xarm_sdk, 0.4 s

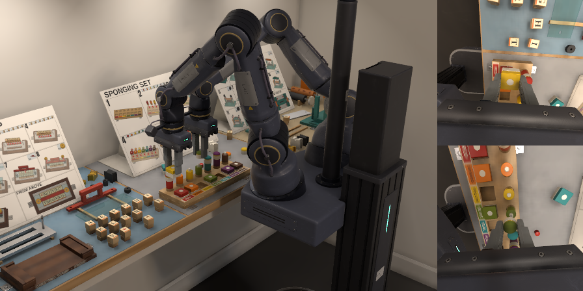R 347 171 106, 0 -1 -100, 100 -1 0, 24. L 308 327 120, 0 0 -100, 100 -2 0, 31. Base. Camera -777 1362 840, 61 -69 -40, -75 -66 1
right.set_servo_cartesian([346.9, 171.1, 106.3, -180.0, 0.4, 89.6])
right.set_gripper_position(183)
left.set_servo_cartesian([308.2, 327.0, 120.3, 179.7, 0.2, 89.1])
left.set_gripper_position(239)
base.move(0.0, 0.0, 0.0)

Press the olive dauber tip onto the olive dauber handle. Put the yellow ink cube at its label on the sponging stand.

right.set_servo_cartesian([349.6, 176.7, 93.0, -180.2, 0.1, 89.9])
right.set_gripper_position(0)
left.set_servo_cartesian([299.3, 339.1, 120.5, 180.0, 0.0, 90.0])
left.set_gripper_position(0)
base.move(0.0, 0.1, 0.0)
